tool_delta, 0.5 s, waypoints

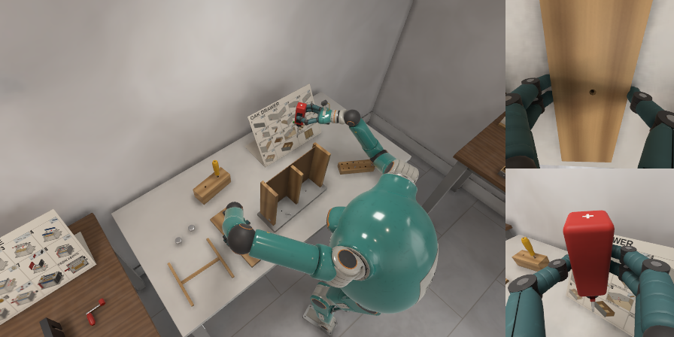R 210 1067 1114, -90 25 37, 38 -1 93, 35, tips 0 -26 144, 12 26 147, -12 26 146. L -91 1386 649, 1 100 0, 76 -1 65, 90, tips 0 55 145, 12 -52 147, -12 -52 147. Base. Camera 1403, -1 80 60, 100 2 0

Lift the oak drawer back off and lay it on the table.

R501500500500500500485t500542476i500464485m500463483 L499500500500500500522t500511500i500489500m500488500 B500500500
